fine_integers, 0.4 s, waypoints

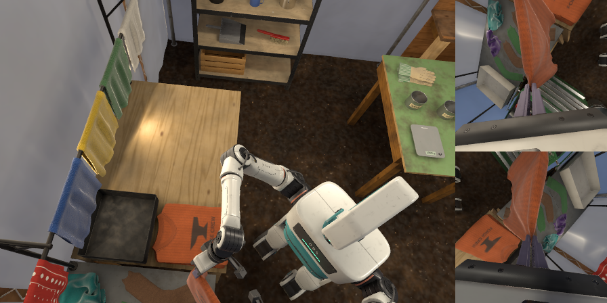R 536 -161 1233, 42 0 -91, 91 0 42, 6. L 538 75 1232, 41 1 -91, -91 1 -41, 5. Base. Camera 561 -59 2304, -30 -35 -89, -82 57 6
53566,-16077,123294,19840,19750,4410,551,53787,7515,123242,-19761,19857,-4145,546,0,0,0

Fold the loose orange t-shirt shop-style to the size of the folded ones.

53528,-16067,123335,19859,19717,4385,414,53743,7529,123287,-19726,19872,-4183,406,-1,-1,-2426
